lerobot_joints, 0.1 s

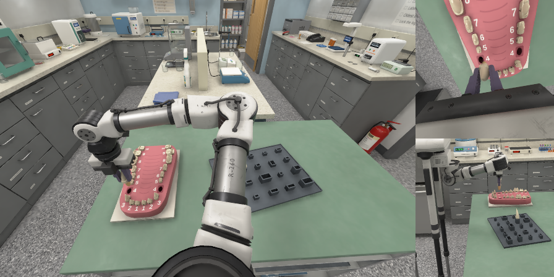R joints 22 106 -89 115 106 -85 93, 586 264 140, -1 -1 -100, 1 -100 1, 20. Torso joints 669. Base. Head -3 42. Camera 254 -5 608, 74 -5 -67, -6 -100 0
{"j1.pos": 21.6, "j2.pos": 106.4, "j3.pos": -88.9, "j4.pos": 115.5, "j5.pos": 105.7, "j6.pos": -84.5, "j7.pos": 92.6, "grip.pos": 18, "t1.pos": 669.4, "forward.pos": 0.0, "left.pos": 0.0, "turn_left.pos": 0.0, "pan.pos": -3.5, "tilt.pos": 42.0}

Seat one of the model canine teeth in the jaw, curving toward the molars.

{"j1.pos": 19.7, "j2.pos": 104.9, "j3.pos": -90.7, "j4.pos": 115.0, "j5.pos": 103.6, "j6.pos": -83.0, "j7.pos": 94.3, "grip.pos": 0, "t1.pos": 669.5, "forward.pos": 0.0, "left.pos": 0.0, "turn_left.pos": 0.0, "pan.pos": -3.4, "tilt.pos": 42.0}
